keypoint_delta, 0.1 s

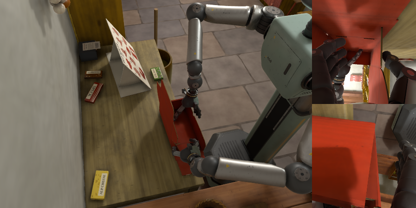R 181 1122 775, -10 97 -24, 91 18 38, 126, tips 0 -79 143, 23 74 146, 0 74 146, -23 74 147. L 143 1063 552, -16 66 73, -97 1 -23, 71, tips 0 46 145, 23 -43 146, 0 -43 146, -23 -43 146. Base. Camera 1961, 1 79 61, 100 -1 0

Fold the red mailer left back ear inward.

R494513498520515508512491508t500517507i500500501m500500500r500500500 L510499515521506506514497495t500498500i500500500m500500500r500500500 B500500500
